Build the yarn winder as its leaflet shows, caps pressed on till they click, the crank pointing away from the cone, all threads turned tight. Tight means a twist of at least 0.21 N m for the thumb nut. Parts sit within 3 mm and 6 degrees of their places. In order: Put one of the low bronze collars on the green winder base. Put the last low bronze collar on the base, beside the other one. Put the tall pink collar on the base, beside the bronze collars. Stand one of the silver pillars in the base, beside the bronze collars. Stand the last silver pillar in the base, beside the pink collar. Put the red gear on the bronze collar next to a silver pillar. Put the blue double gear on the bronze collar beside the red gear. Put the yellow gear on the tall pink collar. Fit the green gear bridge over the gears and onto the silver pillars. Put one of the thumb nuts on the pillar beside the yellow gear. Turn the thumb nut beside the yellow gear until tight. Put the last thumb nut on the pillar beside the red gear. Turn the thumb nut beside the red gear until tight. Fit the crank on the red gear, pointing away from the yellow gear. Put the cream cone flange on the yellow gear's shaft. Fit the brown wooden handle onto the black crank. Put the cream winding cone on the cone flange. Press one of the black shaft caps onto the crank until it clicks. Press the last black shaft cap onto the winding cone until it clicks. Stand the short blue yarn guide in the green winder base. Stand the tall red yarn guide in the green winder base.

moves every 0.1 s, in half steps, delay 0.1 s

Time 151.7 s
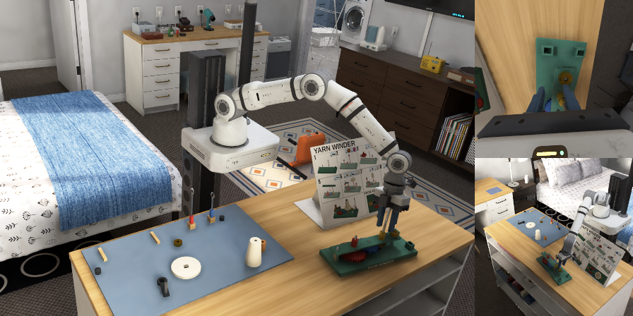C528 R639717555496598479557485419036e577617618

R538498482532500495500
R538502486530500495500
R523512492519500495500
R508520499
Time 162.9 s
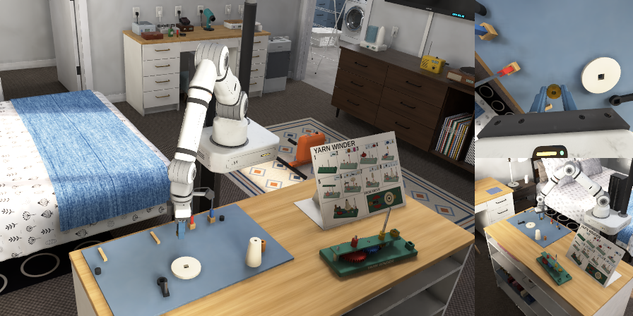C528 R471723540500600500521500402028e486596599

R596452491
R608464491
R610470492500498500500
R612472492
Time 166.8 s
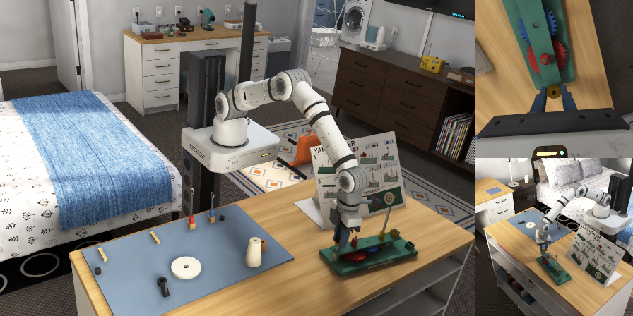C528 R594716529500600500525500403028e552613599

R500512500
R500512500
R500510500
hold
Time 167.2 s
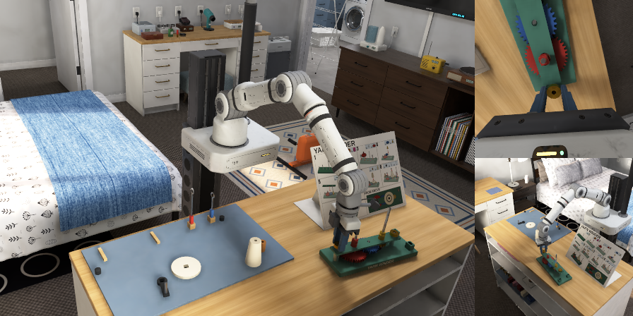C528 R594719529500600500525500403028e552614598

R498502502
hold
hold
R498500500500546500500
R498500500500590500500
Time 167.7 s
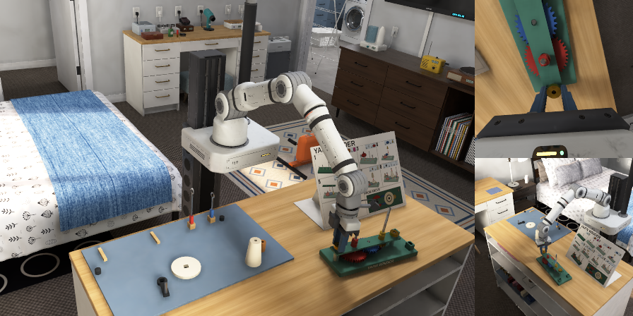C528 R594720529500600500525500403027e552614598

R498500500500614500500
R498500500502614500500
R498500500500614500500
R498500500500616500500
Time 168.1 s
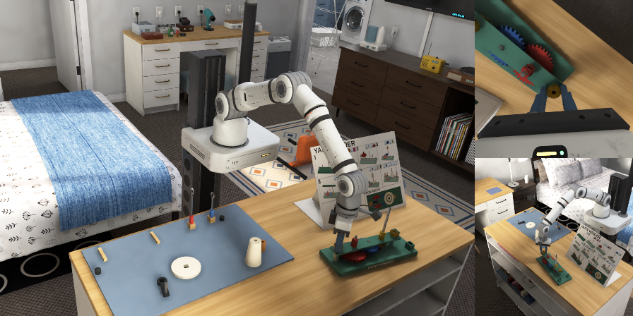C528 R594720529500600500458500409027e552615598

R498500500500616500500
R498500500500608500510
R498500500500570500508
R498498500500530500500
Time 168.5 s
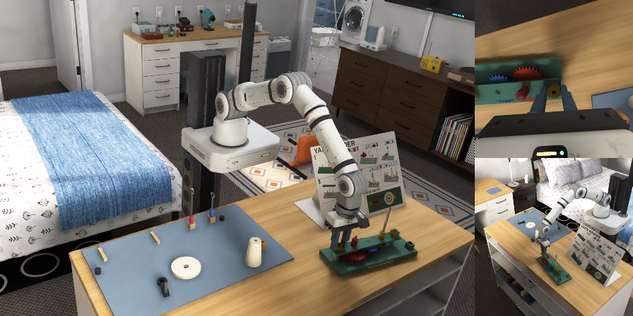C528 R594720529499600500406499466030e552615598

R500498502
hold
hold
R500498500
R500484500
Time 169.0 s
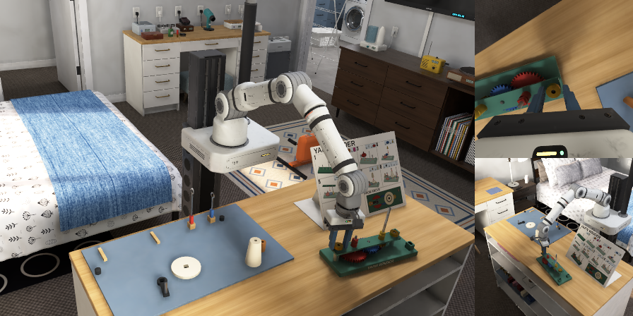C528 R594720529499600500402499479035e552615598

R500472500500500498500
R497474496494500489500
R495488493489500480500
R492498489484500474500
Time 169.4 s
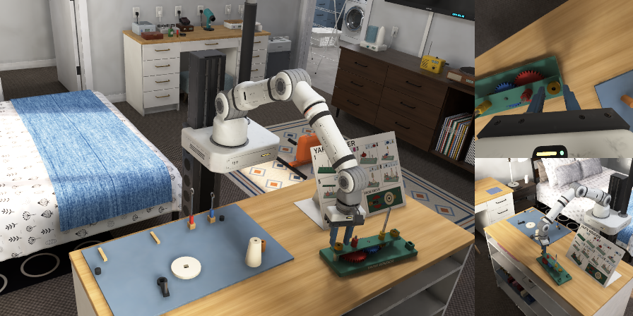C528 R594716529502600499402502478035e551612599

R492502489484500474500
R495508495489500484500
R497512496
R497512484
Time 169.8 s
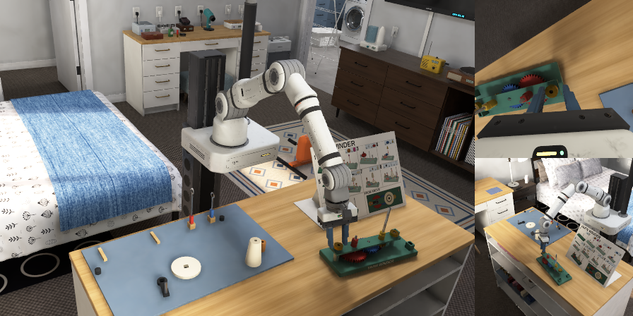C528 R592716527518598489404515478035e546606600

R492506473
R478504477
R470504489
R471502509
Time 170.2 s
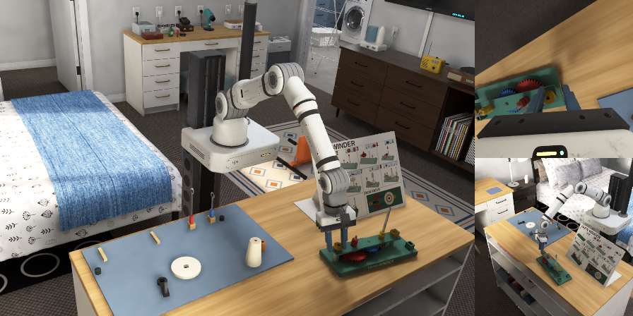C528 R591717524518598489404516478036e545608598

R478502524
R499502531
R519502527
R532502509
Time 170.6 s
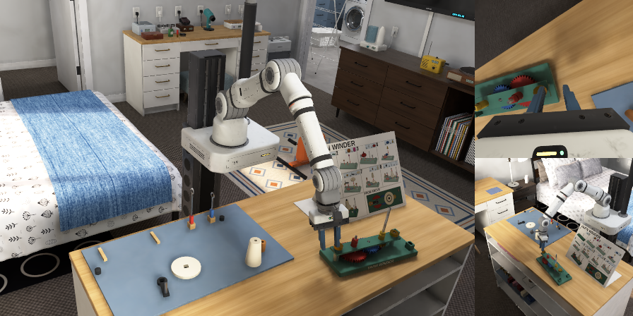C528 R587718527518598489404516478035e543604600

R531504491
R518504475
R501504467
R481504473
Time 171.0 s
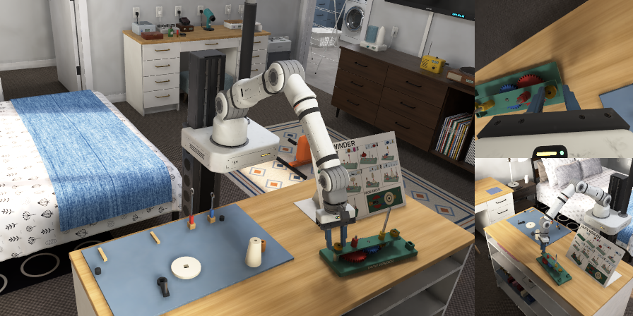C528 R592718527518598489404515477036e546607599

R469504487
R471504509
R478502524
R499502531
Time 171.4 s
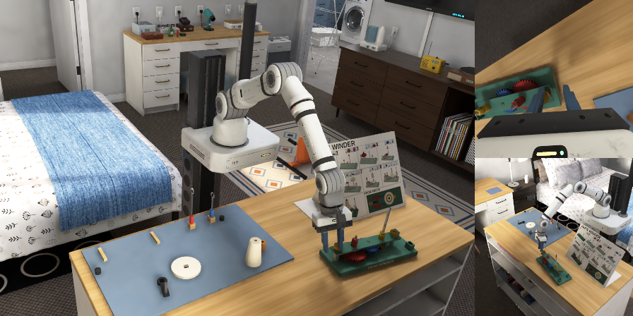C528 R588718524518598489404516478036e544607598

R517504528
R530504511
R531504493
R520504474
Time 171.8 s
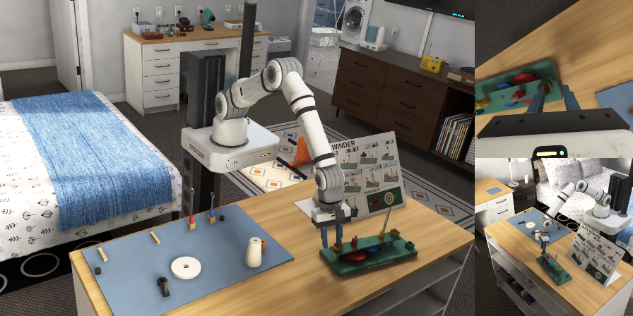C528 R589718529518598489404515478035e545605600

R502504465
R481504471
R469502485
R471502507
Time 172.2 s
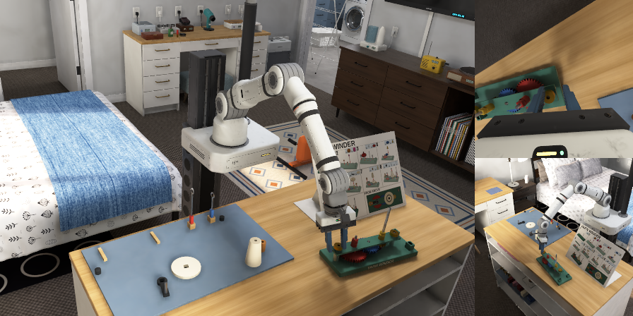C528 R591718524518598490404516477036e545608598

R478502524
R499502531
R515502528
R517502518
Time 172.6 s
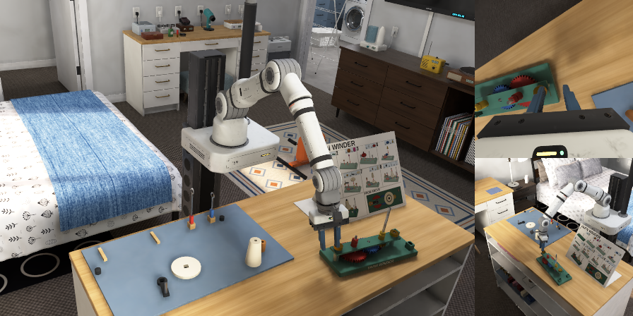C528 R587718527518598489404516478035e543605600

hold
hold
hold
R515502493
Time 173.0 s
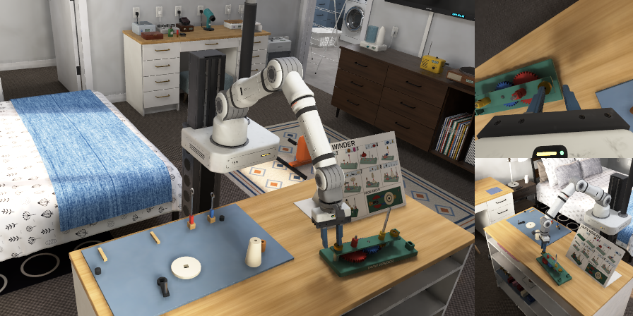C528 R589718529518598489404515478035e544604601

R524502486
R520504472
R502504465
R479504473
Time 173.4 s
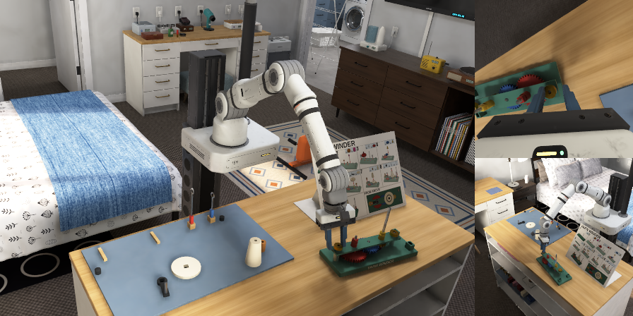C528 R592718527518598489404515477036e546607599

R469504487
R469502509
R478502524
R499502531
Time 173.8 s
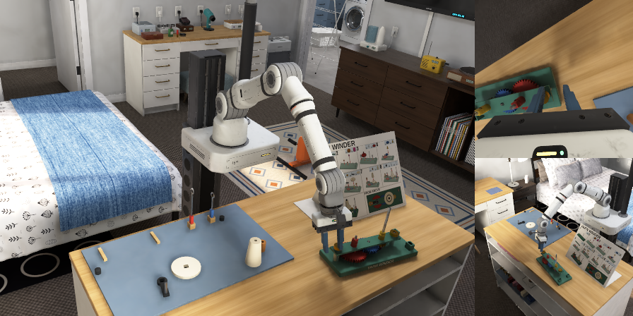C528 R588718524518598489404516478036e544607598

R519502527
R532502511
R533504493
R518504475
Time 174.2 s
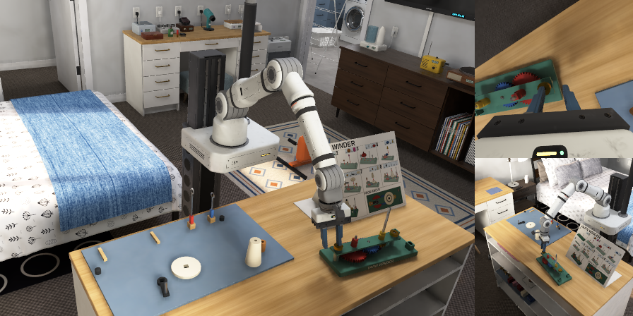C528 R589718529518598489404515478035e545605600

R500504465
R481504473
R469502487
R471502507
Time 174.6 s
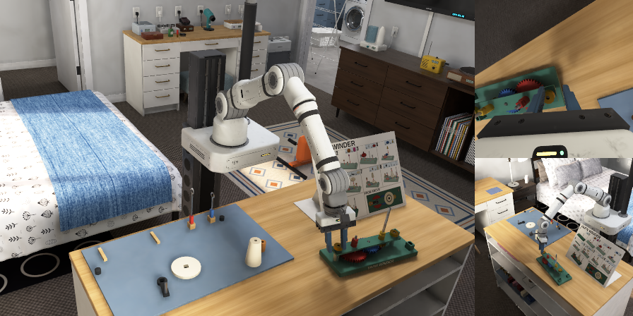C528 R591718524518598489404515477036e545608598

R479502524
R499502531
R517502528
R530502509
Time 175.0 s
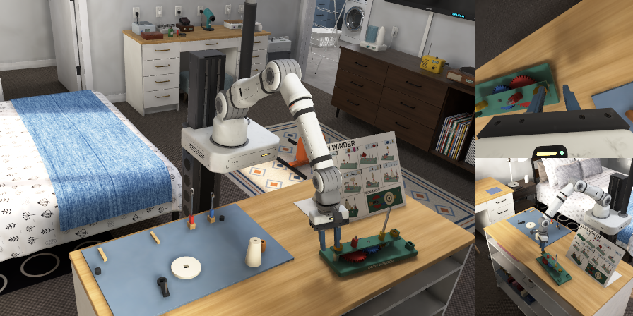C528 R587718527518598489404515478035e543605599

R533504493
R520504474
R501504467
R479504473
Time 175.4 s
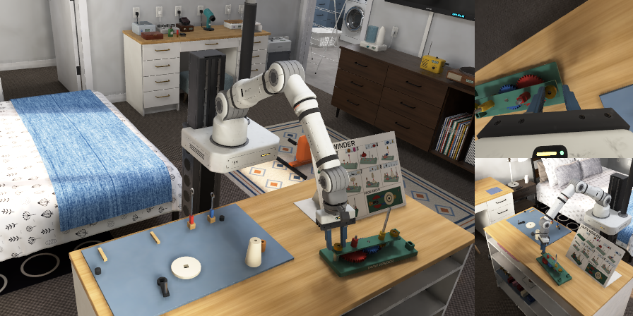C528 R592718527518598489404515478036e546607599

R469504487
R471502507
R479502524
R499502531
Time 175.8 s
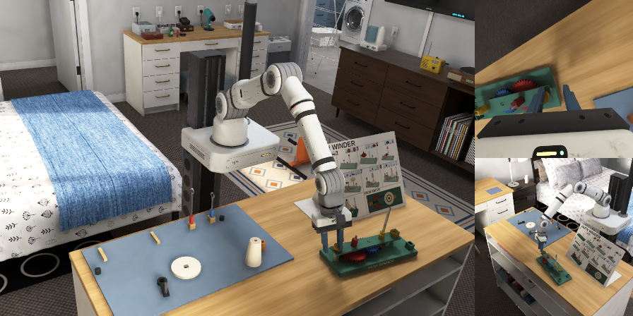C528 R588718524519598489404516478036e543607598

R517502528
R530502511
R531504493
R518504475
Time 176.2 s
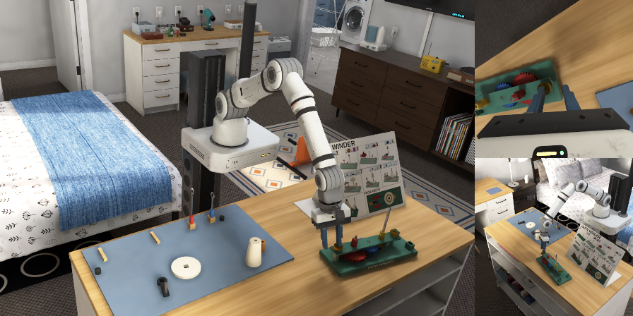C528 R589718529518598489404515478035e545605600

R503504467
R481504473
R469502487
R469502507
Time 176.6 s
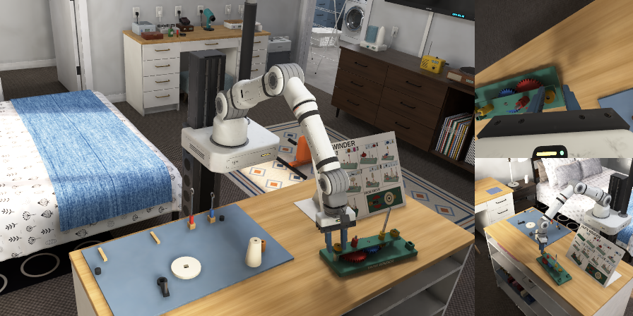C528 R591718524518598489404515477036e545608598

R479502524
R499502531
R517502528
R530502509
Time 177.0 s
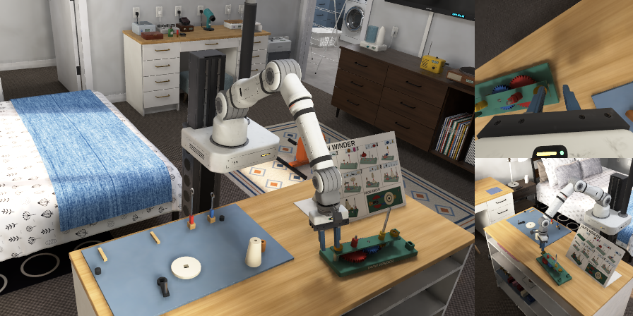C528 R587718527518598489404516478035e543605599

R531502491
R520502474
R503502467
R482502475
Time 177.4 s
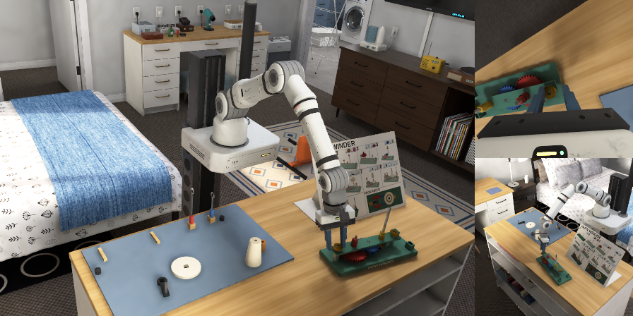C528 R592718527518598489404515478036e546607599

R469502487
R469502509
R477502522
R487502520
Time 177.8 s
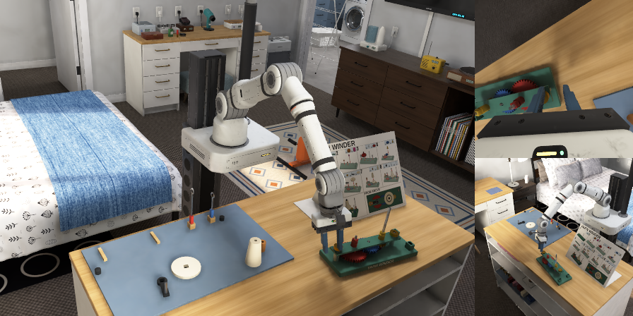C528 R588718524518598489404516478036e543607598

R496502511
hold
hold
R512500510
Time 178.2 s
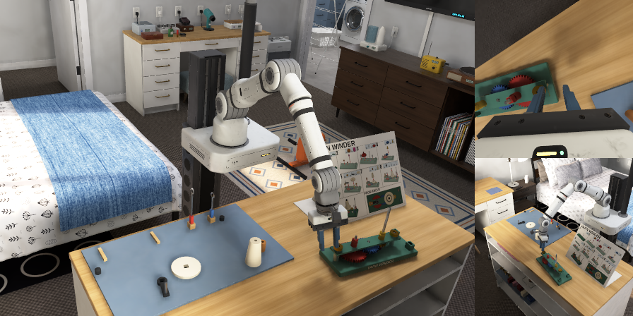C528 R586719527518598489404515478036e543605599

R523500519
R532502511
R534500495
R520492489
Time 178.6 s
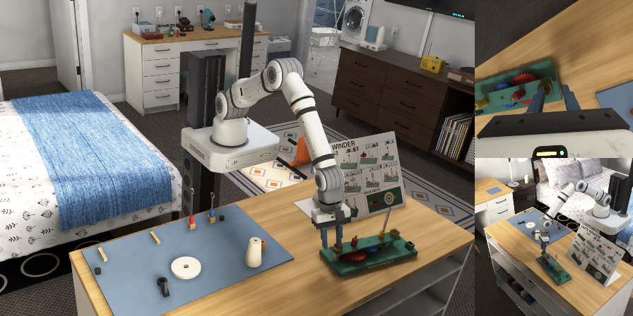C528 R589718529518598489404515478035e545605600

R509486492
R503484504506500509500
R505490507511500520500
R508498509516500526500
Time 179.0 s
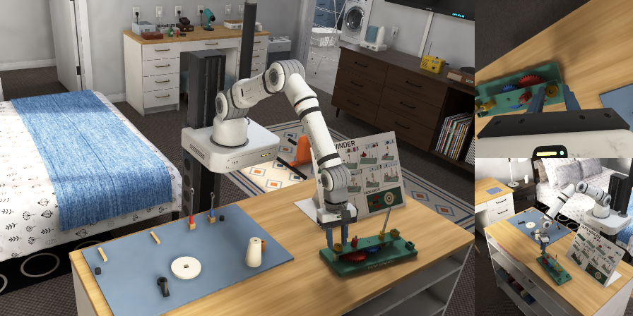C528 R592716528516598490403514478035e546606600

R506502509516500526500
R501510508511500516500
R501520504
R500522500
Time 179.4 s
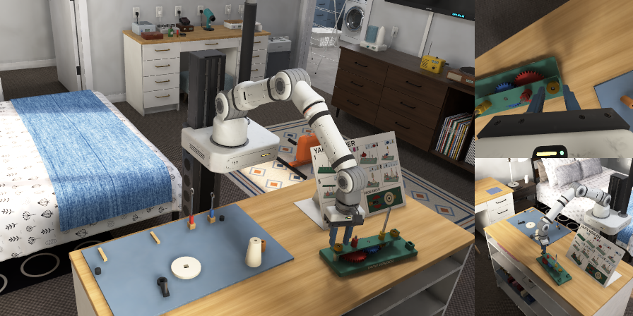C528 R593717529500600500402500478035e552613598

R500516500
hold
hold
hold
